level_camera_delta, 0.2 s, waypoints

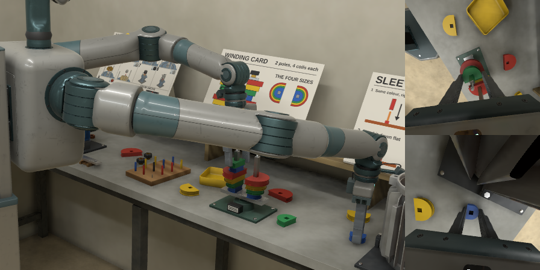R 457 690 1395, 0 100 0, -36 0 -93, 35. L 131 557 1594, 9 99 -13, 80 0 60, 57. Base. Camera 707, 1 29 96, 100 -5 0

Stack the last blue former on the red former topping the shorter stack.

R500500500500499500465 L500499500500500500512 B500501500
